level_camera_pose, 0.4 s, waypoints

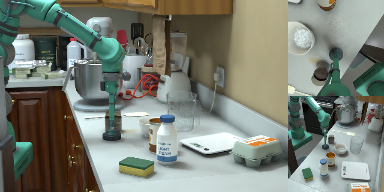R -117 503 1724, 0 100 0, -64 0 -77, 0. Camera 523, 0 20 98, 100 0 0
R471626681500600500436500423000

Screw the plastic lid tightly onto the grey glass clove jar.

R471602684500600500443500418000
